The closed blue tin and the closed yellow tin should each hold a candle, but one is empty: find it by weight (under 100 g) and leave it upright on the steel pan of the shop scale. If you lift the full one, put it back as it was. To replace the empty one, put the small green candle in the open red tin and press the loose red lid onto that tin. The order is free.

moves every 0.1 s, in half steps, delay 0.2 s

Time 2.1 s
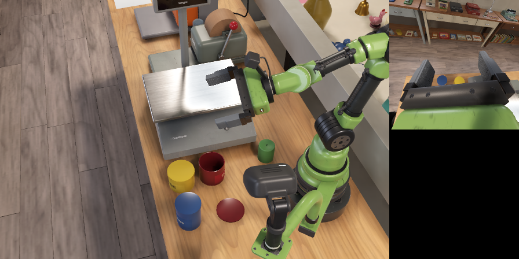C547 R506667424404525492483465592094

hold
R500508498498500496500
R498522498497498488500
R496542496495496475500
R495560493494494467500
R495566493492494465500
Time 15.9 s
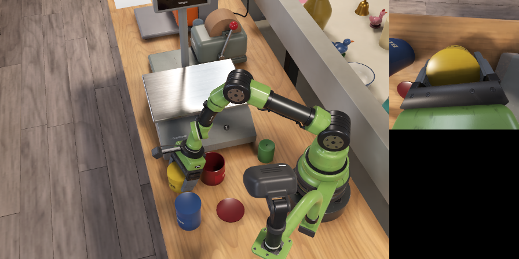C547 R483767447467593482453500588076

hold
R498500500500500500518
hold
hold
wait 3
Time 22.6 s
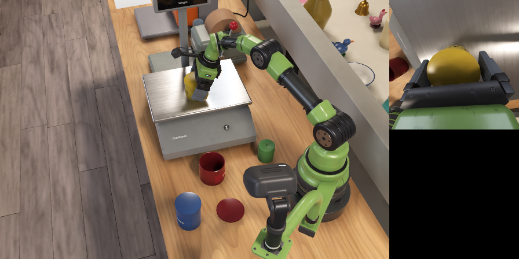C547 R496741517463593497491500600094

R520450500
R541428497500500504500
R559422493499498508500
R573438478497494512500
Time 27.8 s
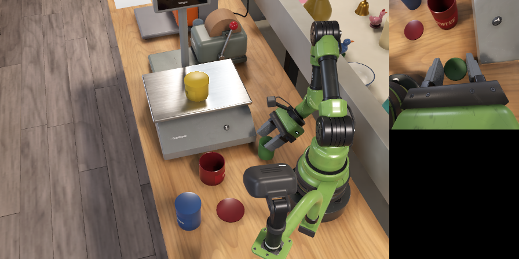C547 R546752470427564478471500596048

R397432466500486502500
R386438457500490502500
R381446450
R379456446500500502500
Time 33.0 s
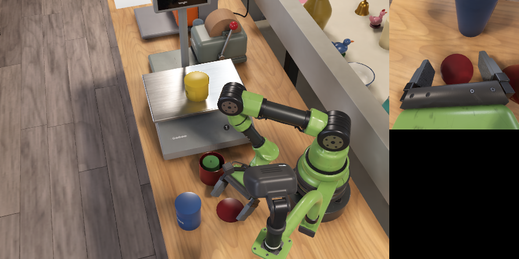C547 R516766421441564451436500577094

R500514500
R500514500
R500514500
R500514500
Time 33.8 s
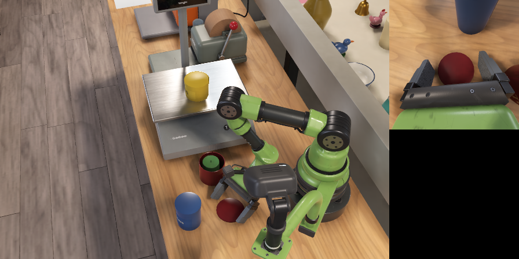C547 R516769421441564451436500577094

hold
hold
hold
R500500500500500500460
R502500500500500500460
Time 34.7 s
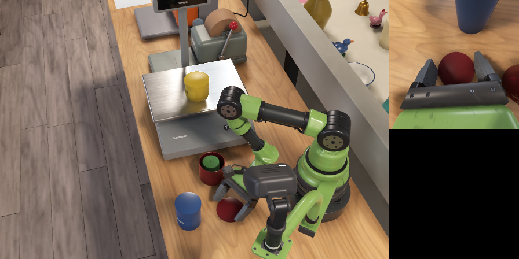C547 R516769421441564451436500577078

R500474500
R500476500
hold
hold
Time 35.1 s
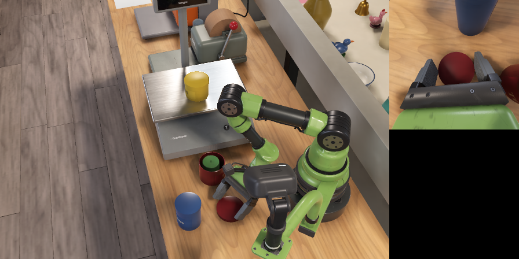C547 R516766421441564451436500577078

hold
R500496500
R495480506500496500500
R490460513500494500500
R484436530500492500500
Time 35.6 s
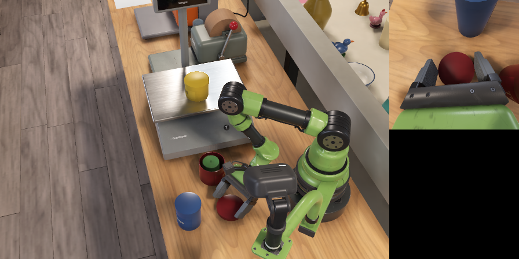C547 R516765421441564451436500577078

R482420550
R483416575500504500500
R489424595500518500500
R494446606500532500500
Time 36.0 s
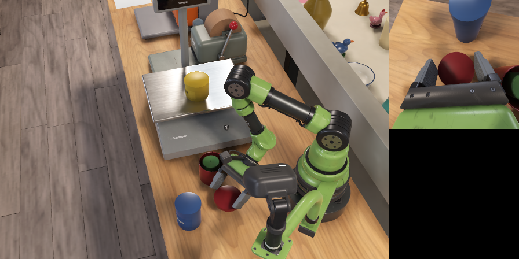C547 R514756425443564449433500575078

R498470608500540500500
R498492602502542500500
R499504593502542500500
R502508573502534500500
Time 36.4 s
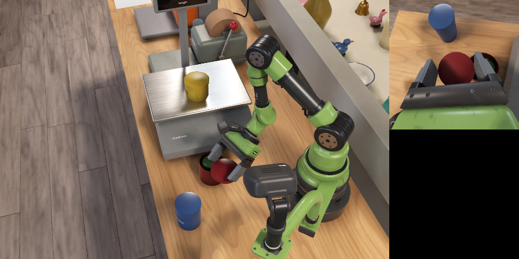C547 R513746442436564457444501583078

R502510553500526500500
R501508530
R500504516
hold
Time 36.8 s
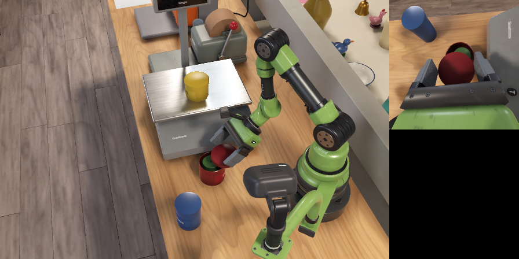C547 R513746455429564471462500593078

hold
hold
R485504494
R467508486
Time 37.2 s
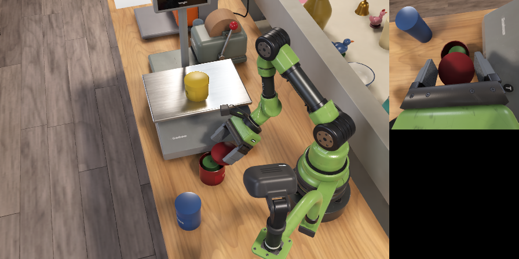C547 R513747457428564473465500594078

R452512480
R448516480
R459520485
R477522491
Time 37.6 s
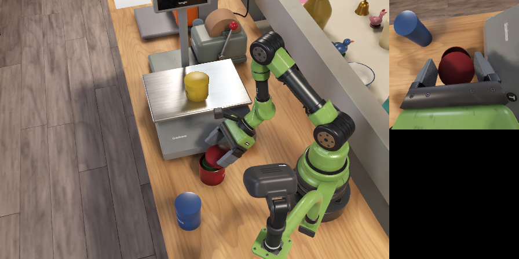C547 R508748455428564473465500594078

R490516497
hold
R500504500
hold
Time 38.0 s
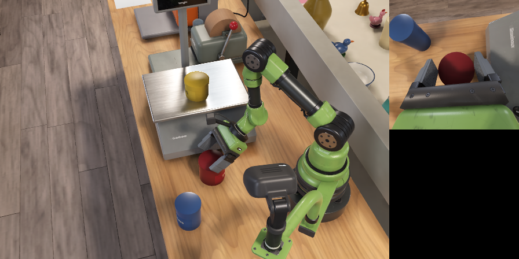C547 R504752453428564473465500594078

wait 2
R500502500
R500506500
R500508500
R500512500
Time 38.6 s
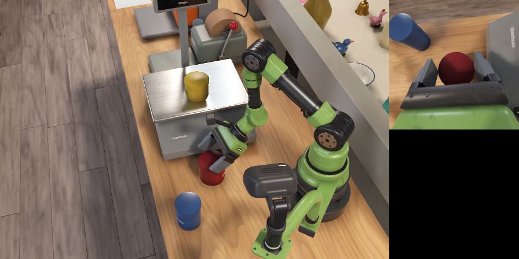C547 R504752453428564473465500594078

hold
hold
R500508500
hold
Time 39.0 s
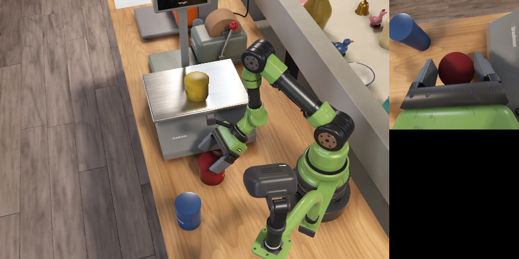C547 R504752453428564472465501594078

hold
hold
R500502500504500498500
R502496500506500499500
R502492500
R500490502
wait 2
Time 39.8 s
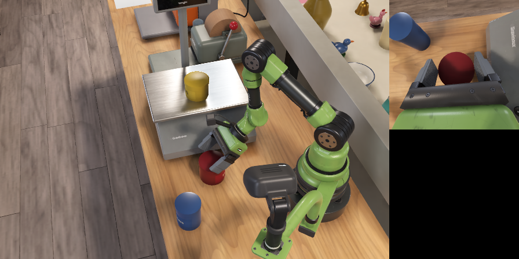C547 R504752453428565474465499594078

R500498500
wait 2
R500504500
R500508500
R500508500
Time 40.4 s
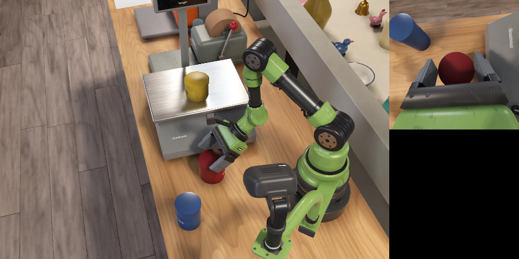C547 R504751453428565474465499594078

R500506500
hold
hold
hold
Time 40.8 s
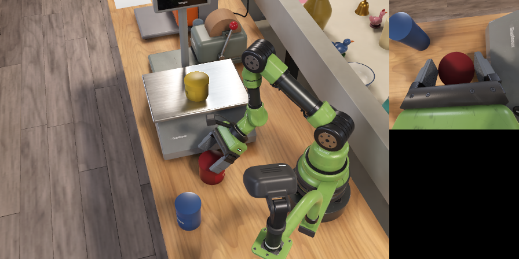C547 R504752453428565474465499594078

R500500500
hold
hold
hold
R500500500500500500516
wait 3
R500492500
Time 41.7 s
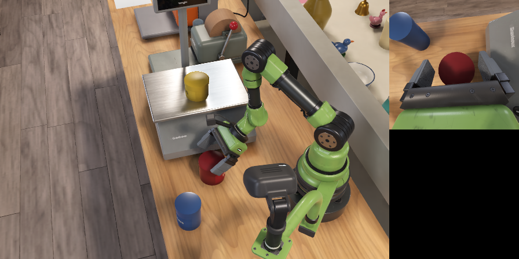C547 R504752453428565474465499594094

R502474500
R508450501
R519430506
R527424509
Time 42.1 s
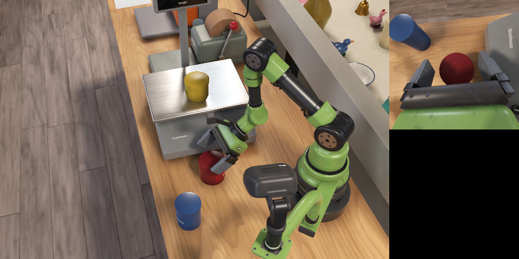C547 R504750453428565474465499594094

R531436512
R525456509
R518476504
R508490503502500500500
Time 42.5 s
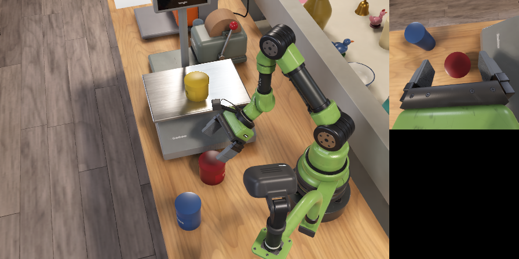C547 R508738455428565474465499594094

hold
hold
hold
hold
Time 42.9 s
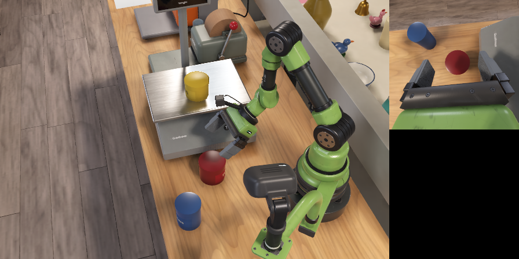C547 R510736455428565475465498594094

hold
hold
hold
hold
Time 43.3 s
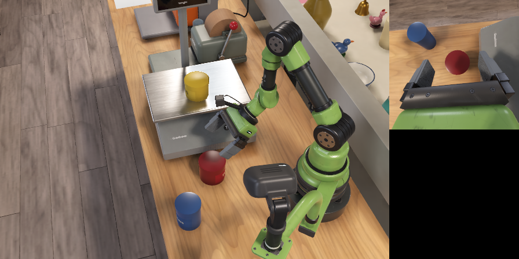C547 R510736455428565475465498594094

hold
hold
hold
hold
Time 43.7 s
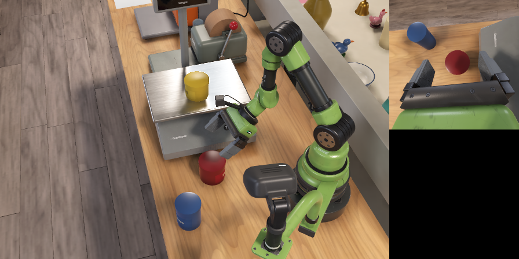C547 R510736455428565475465498594094

done
